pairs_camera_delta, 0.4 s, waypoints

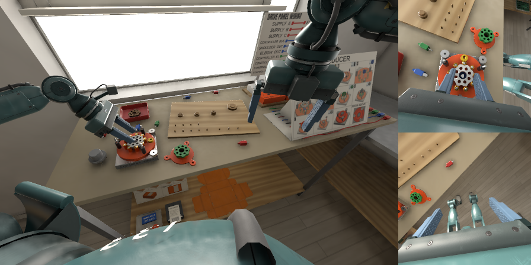R 181 -27 331, 0 73 68, 97 18 -19, 110. L -234 7 494, 54 54 65, 21 66 -72, 42. Base. Camera 425, 0 -73 -68

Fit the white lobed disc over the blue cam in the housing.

R: position x=+0 y=+0 z=+0 | L: position x=+0 y=+1 z=-3 rotation rx=+0.0 ry=+12.5 rz=+16.7 grip=-18 | base forward=+0 left=+0 turn_left=+0.1
